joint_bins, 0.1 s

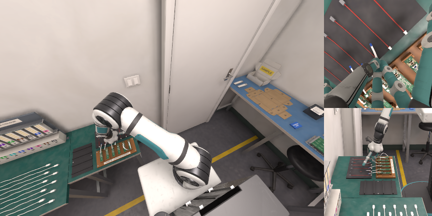R joints -42 55 96 -30 23 -99, 525 351 846, 24 -5 -97, -95 21 -25, 0, tips 0 -5 149, 112 -36 130, 6 5 150, -5 4 150, -111 -36 131. Torso joints 790. Base. Camera 12 159 1731, 58 -26 -77, -40 -92 0

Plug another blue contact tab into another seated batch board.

128 127 129 129 129 127 0 128 128 128 126 129 129 128 128 128 128 128 128 129 129 129 128 128 128 128
